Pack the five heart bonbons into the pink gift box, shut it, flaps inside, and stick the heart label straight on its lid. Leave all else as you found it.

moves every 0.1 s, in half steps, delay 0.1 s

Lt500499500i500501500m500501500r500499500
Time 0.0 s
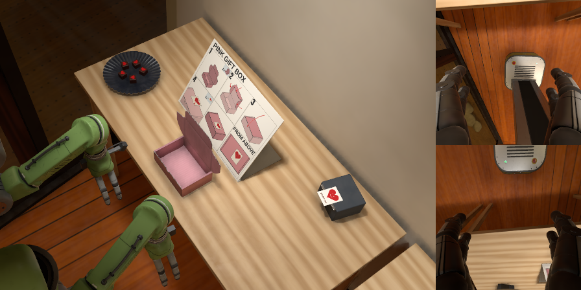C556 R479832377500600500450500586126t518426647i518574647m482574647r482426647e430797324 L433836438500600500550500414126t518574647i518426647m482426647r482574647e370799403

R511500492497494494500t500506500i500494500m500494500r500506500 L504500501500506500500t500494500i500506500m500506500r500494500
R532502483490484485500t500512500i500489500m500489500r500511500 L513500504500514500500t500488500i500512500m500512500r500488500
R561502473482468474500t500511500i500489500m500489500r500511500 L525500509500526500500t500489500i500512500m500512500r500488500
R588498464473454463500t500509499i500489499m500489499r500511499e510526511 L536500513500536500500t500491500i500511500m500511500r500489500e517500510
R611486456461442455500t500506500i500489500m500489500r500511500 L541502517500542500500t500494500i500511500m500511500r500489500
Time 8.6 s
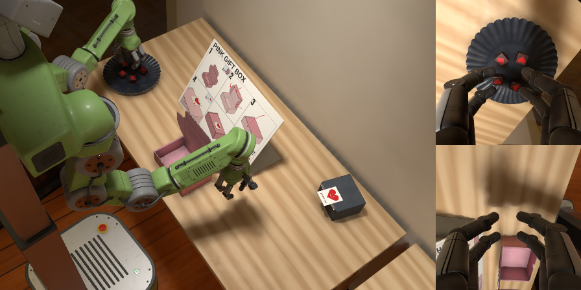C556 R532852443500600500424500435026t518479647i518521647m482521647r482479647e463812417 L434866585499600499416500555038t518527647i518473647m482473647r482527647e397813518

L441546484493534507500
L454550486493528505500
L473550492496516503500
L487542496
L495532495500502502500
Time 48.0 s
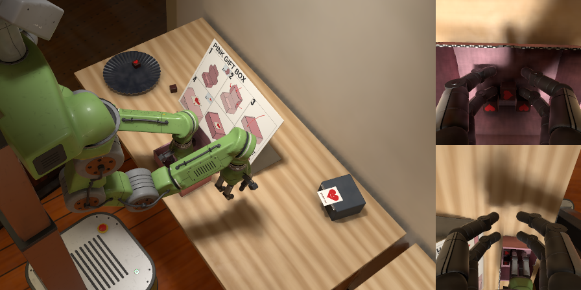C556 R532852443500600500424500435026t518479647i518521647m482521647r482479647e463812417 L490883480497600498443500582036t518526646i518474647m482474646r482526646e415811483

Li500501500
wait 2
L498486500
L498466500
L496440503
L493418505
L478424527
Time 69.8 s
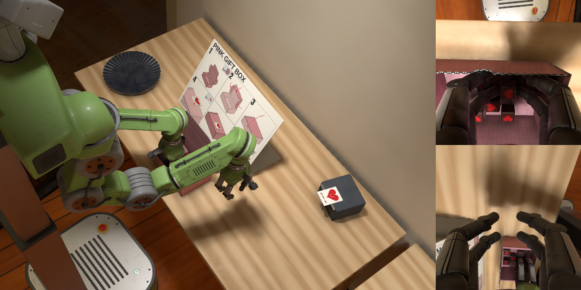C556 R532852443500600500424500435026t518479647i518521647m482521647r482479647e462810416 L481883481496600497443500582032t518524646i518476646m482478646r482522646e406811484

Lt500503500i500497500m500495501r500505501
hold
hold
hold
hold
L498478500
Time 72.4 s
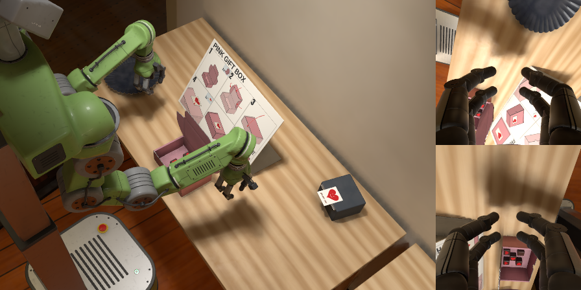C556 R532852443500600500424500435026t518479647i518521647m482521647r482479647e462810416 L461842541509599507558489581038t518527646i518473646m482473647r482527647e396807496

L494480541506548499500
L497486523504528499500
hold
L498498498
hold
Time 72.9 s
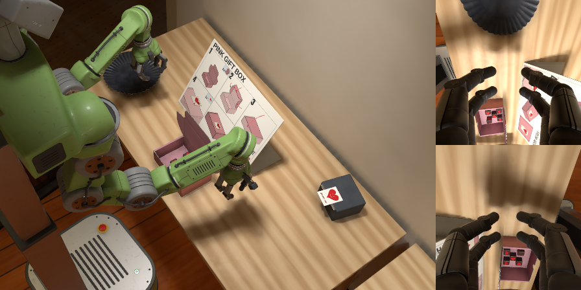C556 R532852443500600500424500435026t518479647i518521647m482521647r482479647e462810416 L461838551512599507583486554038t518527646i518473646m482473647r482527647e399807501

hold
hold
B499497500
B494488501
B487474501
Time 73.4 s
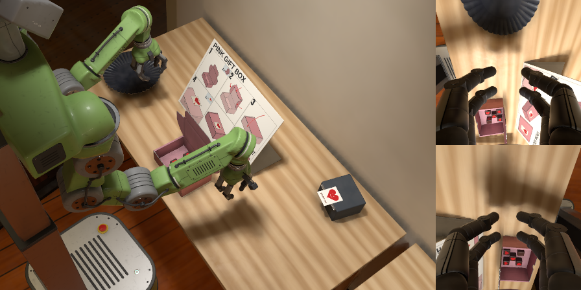C556 R532852443500600500424500435026t518479647i518521647m482521647r482479647e462810416 L461838550512599507583486555038t518527646i518473646m482473647r482527647e399807500

B481461502
B477451502
B474446502
B473445502
B475449502
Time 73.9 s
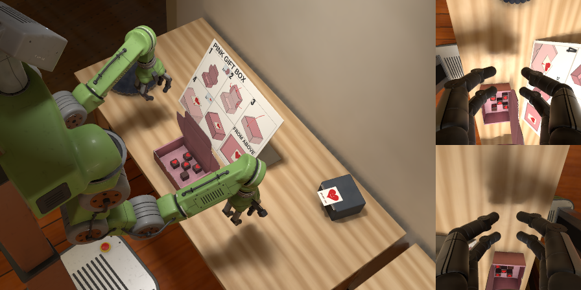C556 R539852415500600501425500434026t518479647i518521647m482521647r482479647e470811389 L467837522512599508582486555038t518527646i518473646m482473647r482527647e406807472

B479456502
B484467502
B490480501
hold
hold
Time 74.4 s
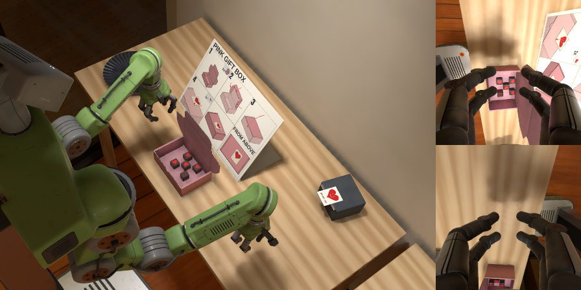C556 R544852399500600501425500434026t518479647i518521647m482521647r482479647e474810373 L471838506512599508582486555038t518527646i518473646m482473647r482527647e410807457

hold
hold
hold
hold
hold
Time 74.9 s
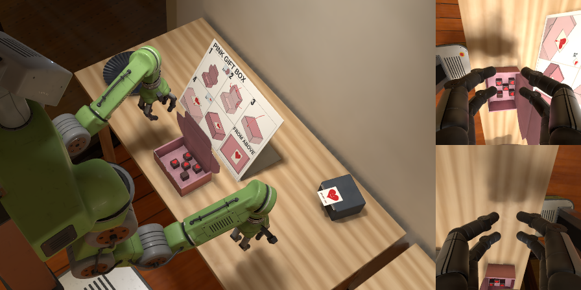C556 R543852401500600500425500434026t518479647i518521647m482521647r482479647e474810373 L471838508512599508582486556038t518527646i518473646m482473647r482527647e410807457

hold
hold
hold
R491498521500502500500 L494500501t500499500i500501500m500502500r500498500
R484496545 L494498499t500495500i500504500m500505500r500495500
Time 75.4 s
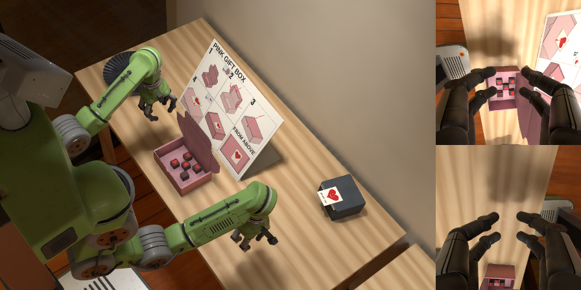C556 R543852401500600500425500434026t518479647i518521647m482521647r482479647e474810373 L471838507512599508582486556038t518527646i518473646m482474647r482527647e410807457

R477496568500504500500 L494498499500498500500
R474496586500506500500 Lt500495500i500504500m500504500r500496500
R469496597500508500500 Li500503500m500504499r500496499
R469496601500508500500 Lt500492498i500512497m500512496r500487496
R469496601502508500500 Lt500499500i500501500m500502500r500498500
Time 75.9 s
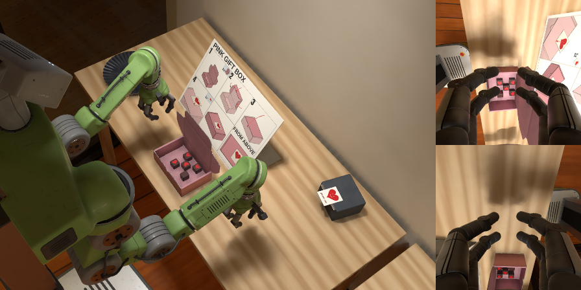C556 R537852422500600499422500438026t518479647i518521647m482521647r482479647e475808379 L470838507512599508581486556027t518521646i518478646m482480646r482521646e409807456

R469496599502506500500 Lt500501501i500499501m500498501r500502501
R469494595502506500500 Lt500504501m500494502
R470494591502506500500
R476496572502506500500
R483496551
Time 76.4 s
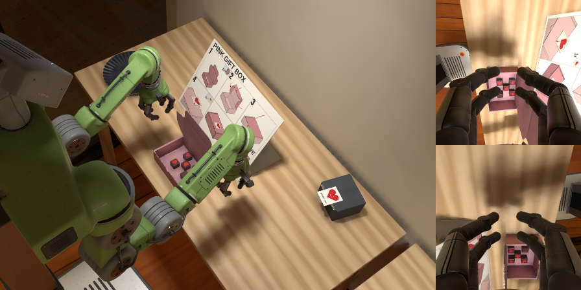C556 R530851447500600499418500442026t518479647i518521647m482521647r482479647e478804390 L470838507512599508581486556026t518521647i518479647m482480646r482520647e409807456

R489498526
hold
hold
hold
hold
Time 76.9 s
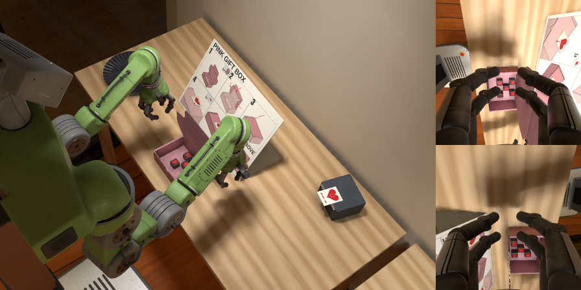C556 R528851452500600500418500443026t518479647i518521647m482521647r482479647e479803394 L470838507512599508581486556026t518521647i518479647m482479646r482520647e409807456

hold
L500498498
L499498496
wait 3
R484500518t500505500i500495500m500495500r500505500 L515500504501500496500
R469500541 L530500510505500493500
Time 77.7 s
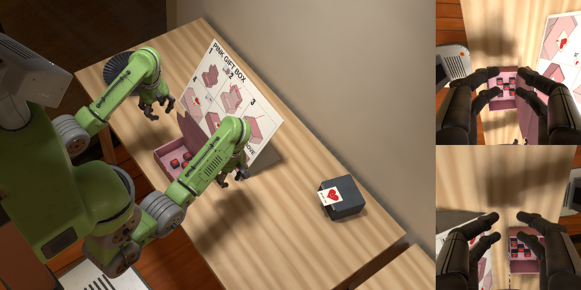C556 R528851452500600500418500443026t518479647i518521647m482521647r482479647e479803394 L470838507512599508581486556026t518521647i518479647m482479646r482520647e409807456

R458500558t500505500i500495500m500495500r500505500 L538500515507500493500
R451498567t500505500i500494500m500495500r500505500 L539500517505500491500
R447498572t500505500i500495500m500495500r500505500 L537500519505500491500
R449498568t500505500i500494500m500495500r500505500 L535500521505500493500
R459498554t500505500i500494500m500494500r500506500 L535500519505500493500
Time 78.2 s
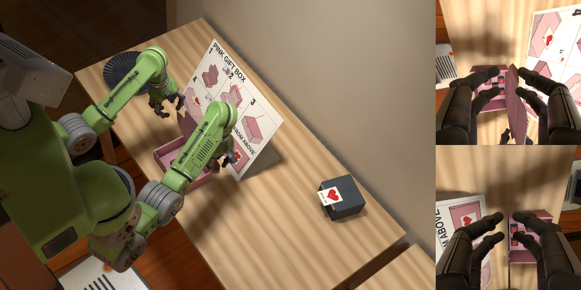C556 R518851467500600500418500443011t518486647i518513647m482514647r482486647e478801402 L480838511517598512580479556026t518521647i518479647m482479646r482521647e414809459

R471498538t500505500i500494500m500494500r500506500 L535498519505500493500
R483498523t500505500i500494500m500494500r500506500 L533498522505500493500
R491500509t500505500m500495500r500505500 L535500521505500493500
Rt500511494i500483491m500484491r500517491 L535502521505500493500
R498500498t500522486i500467477m500468478r500532478 L533506522505500493500
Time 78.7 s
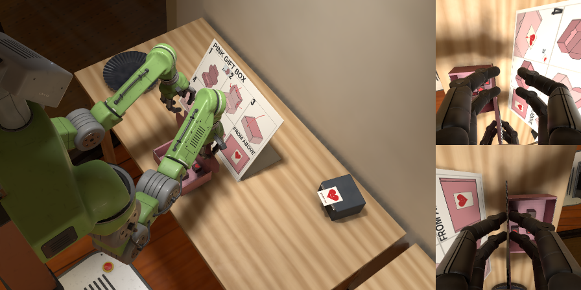C556 R511851477500600500418500443000t518493647i518507648m482508648r482493648e476799408 L490839518523596515579472555026t518521647i518479647m482479646r482521647e421808464

Rt500530478i500457464m500458465r500541466 L525518517
R498498500i500459466m500460467 L516530510
Rt500528480i500459467m500460468r500539468 L509538505502500498500
R498498498r500539469 L502540500
Rt500528481 L490534487
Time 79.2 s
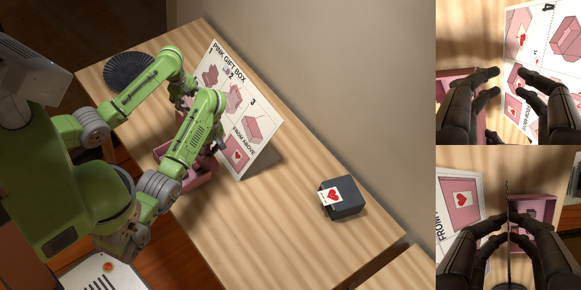C556 R511851477500600500418500443000t518494645i518505646m482506646r482495645e476799408 L495845522525595517579470554026t518521647i518479647m482479646r482521647e422809466

L479526477500500500500
L468516476497500505500
L461508477493500509500
Rr500536472 L464504475488500518500m500497501
L471502468483500527500m500496501
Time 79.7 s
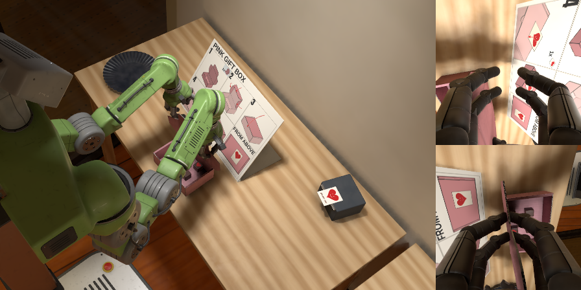C556 R511851477500600500418500442000t518494645i518505646m482508646r482497645e476799408 L490851518523596515579473555026t518521647i518479647m482482646r482521647e418812462

L487498461480500529500
L500496456481500527500m500495501
L512496458488500518500
L519496463495500509500
Ri500460468m500457466r500535473 L515496474
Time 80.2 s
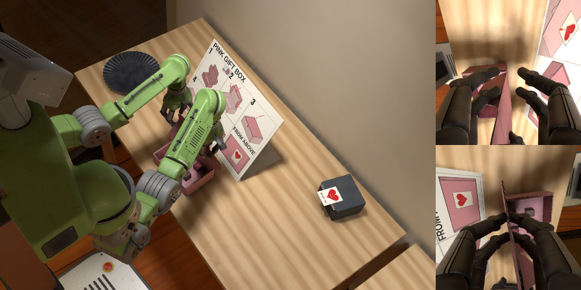C556 R511851476500600499418500442000t518494645i518505646m482508646r482497645e476799408 L487851509501600501582498557026t518521646i518479647m482479647r482521647e424805464

hold
Lm500501499
Lm500502499
L502498498t500497500i500503500r500497500
L509498493t500495500i500505500r500495500
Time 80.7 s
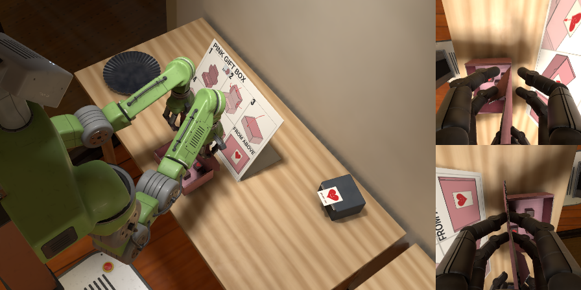C556 R511851477500600500418500443000t518494645i518505646m482507646r482496645e476799408 L488851506500600500582500557026t518521646i518479647m482476647r482521647e426805464

L516498488i500505500
L520498485t500495500i500505500r500495500
L520498485t500495500i500505500r500495500
L518498485t500495500i500505500r500495500
L516500488t500495500i500506500r500495500
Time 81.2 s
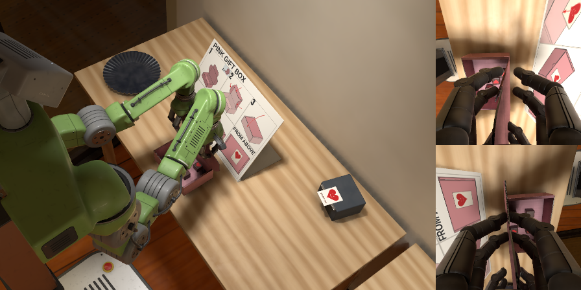C556 R511851477500600500418500443000t518494645i518505646m482507646r482496645e476799408 L493851503500600500582500557013t518514646i518485647m482476647r482514647e428804463

Ri500460467m500459468r500538471 L516498488t500495500i500501500r500495500
L514498488t500495500m500501500r500495500
L509498491t500495500i500500499r500495500
Lt500498499i500508497m500505499r500496498
L500500498t500489494i500523490m500520493r500483491
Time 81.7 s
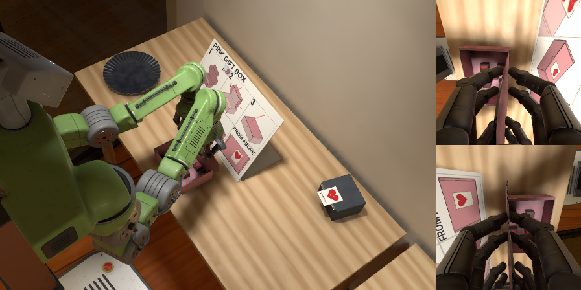C556 R511851477500600500417500443000t518494645i518505646m482505645r482494646e476799408 L497851501500600500582500557005t518506647i518485648m482477647r482507647e430803463

L498500498t500480487i500538478m500535483r500470479
Lt500473480i500544467m500540474r500463470
L497498496t500474481i500543468m500537476r500464471
L497500496m500536478r500465472
Lt500475483
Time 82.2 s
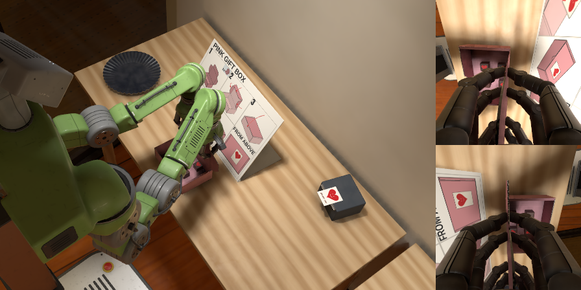C556 R511851477500600500417500444000t518494645i518505646m482505645r482494646e476799408 L496851501500600500582500557000t519503644i518490646m482485644r482502644e430803463

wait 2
Rt500515492i500476486m500478487r500522488
R499498496t500501500i500499500m500499500r500501500
Rt500499500i500501500m500501500r500499500
R503500494t500498500i500501500m500501500r500499500
R508500485t500498499i500501499m500501499r500499499
R515498476t500498499i500501499m500501499r500498499 L496498499
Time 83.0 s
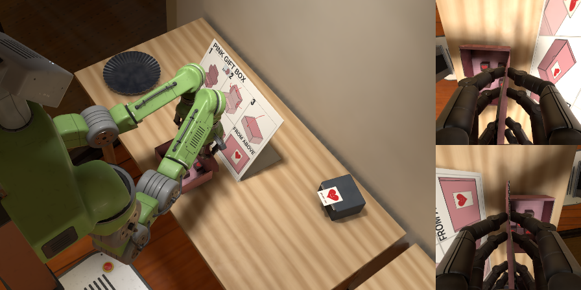C556 R511851476500600500418500443000t518492646i518508647m482508646r482492646e476799408 L496852500500600500582500557000t519503644i518490646m482485644r482502644e430803463

R521496465t500491501i500510500m500510500r500490500
R528496456t500489501i500515499m500515500r500487500
R540498438i500513500r500490501
R554498426t500495501i500507500m500506501e515516462 Lr500467474
R572500438505500505500i500501501e529514474 Le502500502
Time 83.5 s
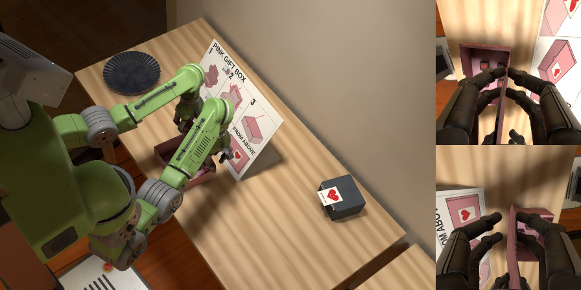C556 R520851464500600500418500443025t518481646i518522646m482522646r482480646e478802399 L496852501500600500582500557000t519503644i518490646m482485644r482500643e430804463

R580500469511500509500i500499500 Lt499474482r500469476
R565502515518500514500t500499500i500498500m500497500
R535506550522500515500m500499500 Lt500477485i500540472m500533481r500473480
R499508555522500513500 Lt500482489i500533479m500526487r500481487
R471510538522500511500 Li500532480m500525487r500482488
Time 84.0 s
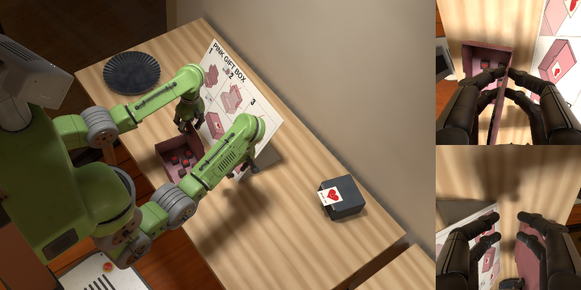C556 R534852463491599512418499443026t518479647i518521646m482521647r482480646e487801400 L496852500500600500582500557000t518504644i518491646m482485644r482499643e430804463

R457514510527500517500 Lt500480487i500533478m500527486r500480486
R462516487533500522500 Lt500481489i500531481m500525488r500481489
R466522474538500527500
R468524474543500530500
R465524483545500532500
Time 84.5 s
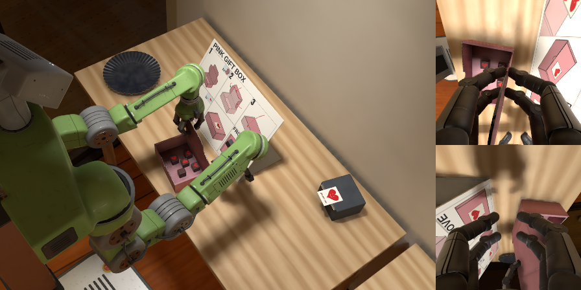C556 R526856467475590536418500443026t518479647i518521646m482521647r482480646e485807392 L496851500500600500582500557000t518505644i518491646m482485645r482499643e430804463

R462522491545500530500 L500498500
R462520503542500529500 Lt500477486i500535477m500530484r500479485
R463518513538500527500 Lt500474483i500538473m500534480r500477483
R467514523527500521500 Lt500471480i500541469m500538476r500474480
R474510528516502512500m500502500 Lr500475480
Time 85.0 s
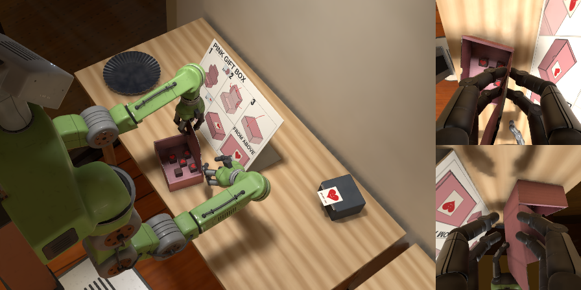C556 R516861467453558567418500443026t518479647i518521646m482520647r482480646e481816383 L496852500500600500583500556000t518505645i518492646m482484645r482497642e430804463

R483504521509502505500 Lt501472481i500540469r500476481
Rm500503500
Rm500504501
hold
Rt500503500i500498500m500501501r500502500 Li500539470r500477483
R495500511t500505500i500495500m500497501r500505500
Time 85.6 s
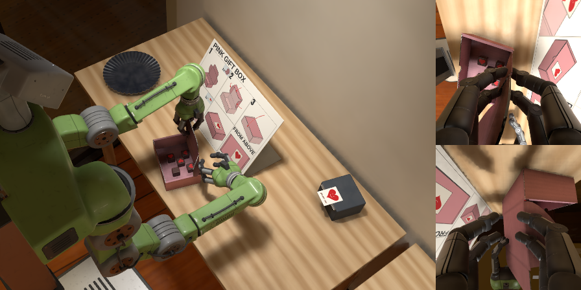C556 R513861470451552570418500443026t518479647i518521646m482519646r482480646e481817383 L496852501500600501583500555000t518506645i518492645m482484645r482496642e430804463

R495500521t500505500
R496498527t500505500i500495500m500497501r500505500 L501498496498496498500
R495500525t500505500i500495500m500497501r500505500
R495500521t500505500i500495500m500497501r500505500
R496498517t500505500i500495500m500496501r500505500
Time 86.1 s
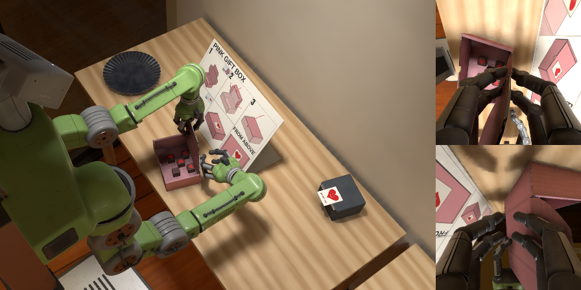C556 R513861475451552570418500443013t518486647i518515647m482512646r482486646e482816386 L496852501500600500583500556000t518506645i518492645m482484645r482496642e430804463

R497498508t500505500i500495500m500496500r500505500
R496500503t500505500i500495500m500495500r500505500
Rt500505500i500495500r500505500
R494500499t500504500i500495500m500497500r500505500
Rt500504498i500494497m500494497r500507497 Lt501471480r500478484
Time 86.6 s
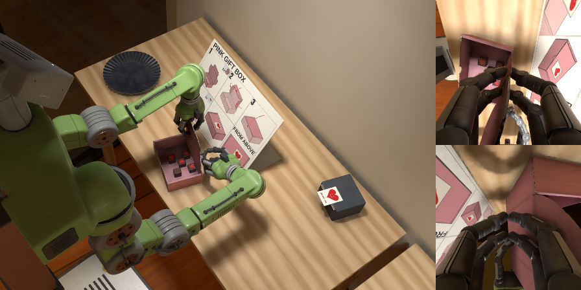C556 R513862477452553570418500443000t518493647i518508647m482506647r482492647e483816387 L496852500500600500583500556000t518506645i518492646m482484645r482497643e430803463

Rt500515493i500479489m500479489r500521489
R496500501t500510495i500486493m500486493r500514493
Rt500504499i500495498m500494498r500506498
Rt500503499m500495498r500505498
R496500499t500503498i500495498m500495498
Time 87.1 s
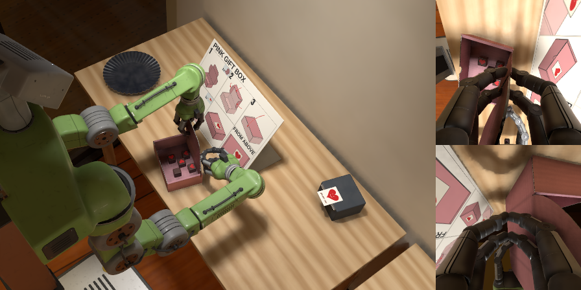C556 R513862477452553570418500443000t518495647i518507647m482505647r482493647e482816387 L496852500500600500583500556000t518506645i518492646m482484645r482496642e430804463

Rt500503498i500495498r500505497
hold
R498498498t500503498i500496498m500496497
R507490489t500498499i500501499m500501499r500500499
R517482477t500489500i500509500m500511500r500491500 Lt501471479m500538475r500479485
R528480466t500484500i500515500m500517500r500485500
R534484457i500514501m500517501
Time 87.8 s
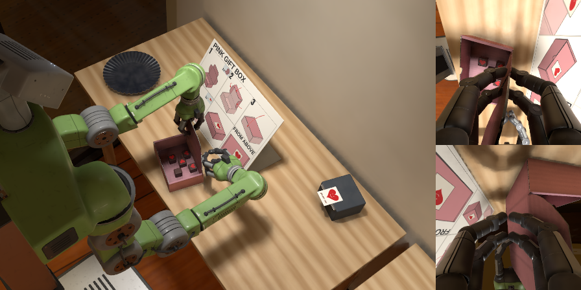C556 R515860474452553570418500443006t518489646i518511646m482509646r482489646e483816386 L496851500500600500583500556000t518505644i518492646m482485645r482497643e430803463

R540492450m500513500
R541496448i500503500m500505500r500497500 Lt500473482i500538472m499534479r499480487
R538498452m500501500 Lt500479487i499531480m499526486r499489493
R529500460m500498500 Li499530481m499525486r499490494
R515500476 Lt500478486r499489494
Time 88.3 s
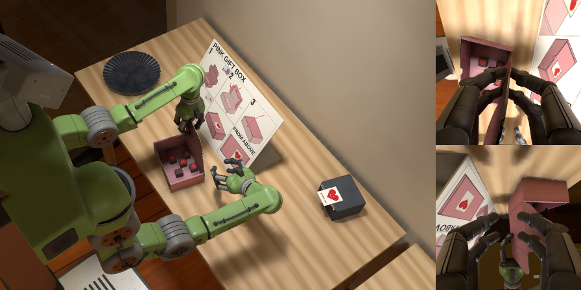C556 R525858462452553570417500444027t518478646i518522646m482523646r482478646e487814383 L496851500500600500582500557000t518506644i518492646m482486645r482498643e430803463

R505498491t500501500r500501500
hold
hold
hold
hold
R475506497500518500500
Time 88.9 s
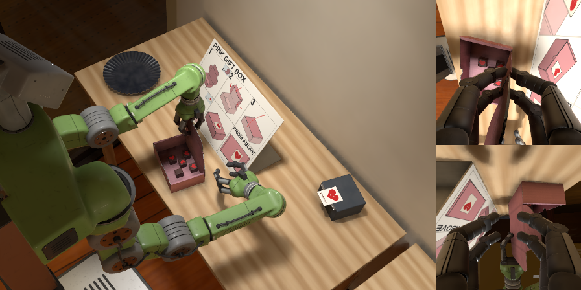C556 R527859460452553570418500443026t518479646i518521646m482521646r482479646e488814382 L496852500500600500582500557000t518506644i518492646m482486644r482499643e430803463

R455510494500532500500
R446508489500530500500
R452500490500520500500
R457500494
R460502500
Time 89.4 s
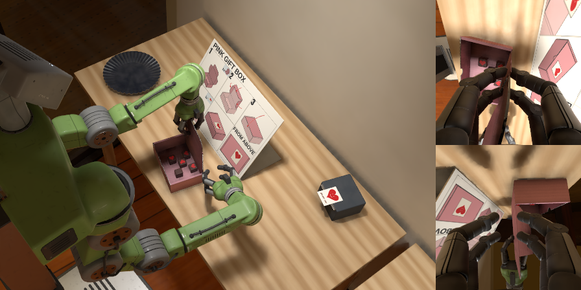C556 R517860458467553578408500461026t518479646i518522646m482521646r482479646e471819374 L496851500500600500582500557000t518506644i518492646m482486644r482499643e430803463

R465500507502500500500 Lt501474483i499533477m499529483r499484490
R463500513 Lt501471480i499536473m499532480r499480487
R468498519m500501501 Lt501469478i499540469m499536476r499476484
R471498522m500502501
R482498515 Lt500470479r499477485
